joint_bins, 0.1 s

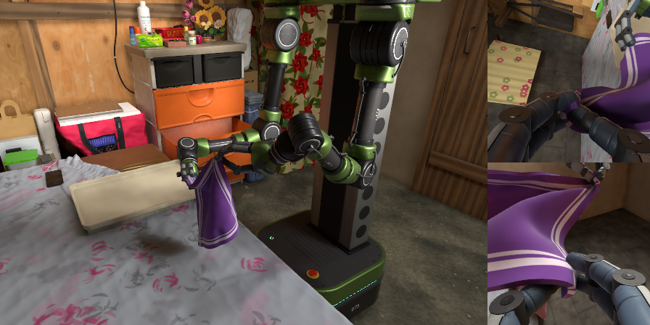R joints 7 2 91 67 -81 -75, 556 -52 709, 40 87 29, 2 -33 94, 0, tips 0 -5 146, 12 6 147, -12 8 147. L joints 13 0 131 44 -106 -37, 526 121 836, 64 -76 -10, -17 -1 -99, 0, tips 0 6 144, 12 -1 146, -12 -3 147. Torso joints 368. Base. Camera 911 847 1192, -48 -77 -41, -85 53 0

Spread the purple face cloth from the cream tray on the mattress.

132 124 143 118 118 140 0 128 128 128 128 128 128 128 128 128 126 123 132 123 129 135 0 128 128 128 128 128 128 128 128 128 128 128 128 128
